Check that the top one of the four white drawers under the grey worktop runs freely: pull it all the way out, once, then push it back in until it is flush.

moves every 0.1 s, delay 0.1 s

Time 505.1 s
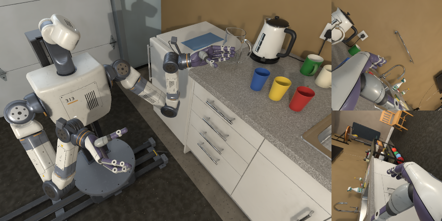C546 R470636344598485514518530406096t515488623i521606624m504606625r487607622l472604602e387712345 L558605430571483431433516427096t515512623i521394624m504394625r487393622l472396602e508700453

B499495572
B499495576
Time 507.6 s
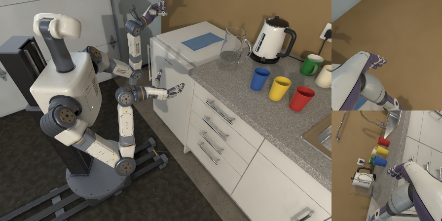C546 R507636433554485582582530451096t515488623i521606624m504606625r487607622l472604602e453712373 L501605555598483508510516402096t515512623i521394624m504394625r487393622l472396602e448700535

R508508495494499497500e499497472
R513513491490498495500t500513501i500487501m500488500r500489500l500493504
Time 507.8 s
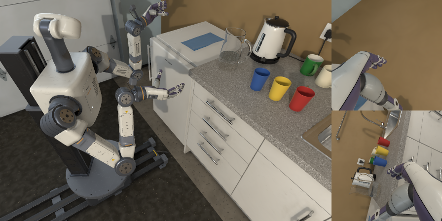C546 R507637433554485583582529451096t515490624i521603625m504604625r487604622l472603603e453711371 L501605555598483508510516402096t515512623i521394624m504394625r487393622l472396602e448700535

R516516489487498493500t500512500i500489500m500488500r500489500l501493503
R518520487484497492500t500512500i500489500m500488500r500488500l501482503
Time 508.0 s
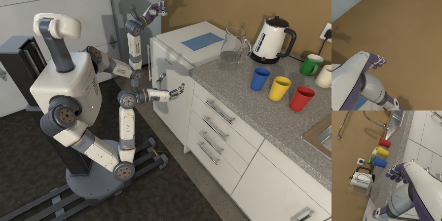C546 R510639432553489584584523450080t515499624i521594626m504595625r488595622l472596606e452711364 L501605555598483508510516402096t515512623i521394624m504394625r487393622l472396602e448700535

R519520487484497492500t500512500i500490500m500488500r500489500l500482502
R520520488483497491500t500511500i500489500m500488500r500488500l500486500
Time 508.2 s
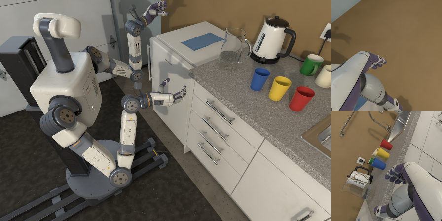C546 R513643429551495586586513450065t515507624i521586626m504587625r488588622l473589609e450710356 L501605555598483508510516402096t515512623i521394624m504394625r487393622l472396602e448700535

R519519489483497491500t500510500i500488500m500489500r500488500l500496500
R519520490483497491500t500508500i500495500m500495500r500495500l500497500e494487466
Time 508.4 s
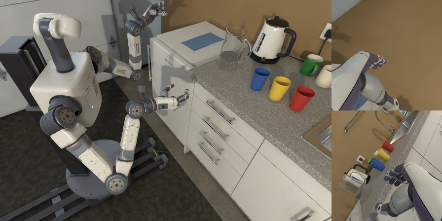C546 R517647427549502587587502451052t515513625i521581626m504580625r488581622l472577609e448709349 L501605555598483508510516402096t515512623i521394624m504394625r487393622l472396602e448700535

R518519490483498491500t500502500i500495500m500496500r500496500e495485469
R518518491483498491500t500503500r500498500
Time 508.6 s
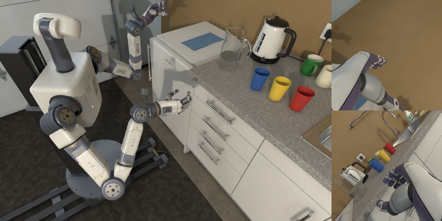C546 R521652425547510587588491453040t515519624i521574626m504574625r488574622l473576609e446707342 L501605555598483508510516402096t515512623i521394624m504394625r487393622l472396602e448700535

R517517492483497491500t500503499i500495499
R516517493483497492500t500502500i500499500
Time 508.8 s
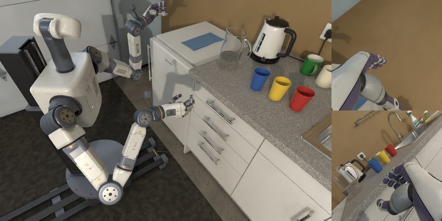C546 R524656423547517586588480456038t515520625i521572626m504573625r488574622l472574609e445703336 L501605555598483508510516402096t515512623i521394624m504394625r487393622l472396602e448700535

R516517494483498492500
R515516495483498491500
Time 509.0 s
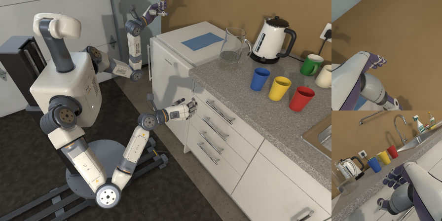C546 R528659421546525585587470461034t515522624i521570625m504572625r488573622l472574609e445700332 L501605555598483508510516402096t515512623i521394624m504394625r487393622l472396602e448700535

R515516495483497491500i500501500
R514515495483497491500
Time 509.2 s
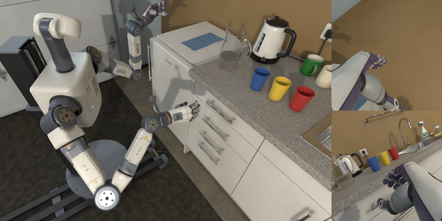C546 R531663420547532582586460466035t515522624i521571626m504572625r488572622l472574609e445698329 L501605555598483508510516402096t515512623i521394624m504394625r487393622l472396602e448700535

R514514497483497491500
R514513498483497491500
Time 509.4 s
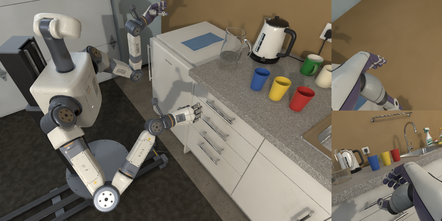C546 R534666419547539579584452474035t515522625i521572626m504572625r488572622l472574609e445695327 L501605555598483508510516402096t515512623i521394624m504394625r487393622l472396602e448700535

R513513499483497492500
R512513499483498492500
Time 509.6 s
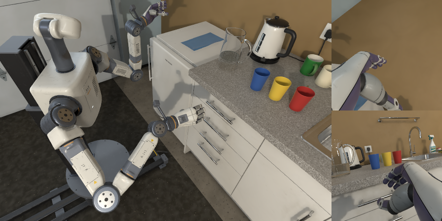C546 R537669419548545575581444482035t515522625i521572626m504572625r488572622l472574609e447692325 L501605555598483508510516402096t515512623i521394624m504394625r487393622l472396602e448700535

R512513500483498491500e508484495
R512512501483497491500e509484496
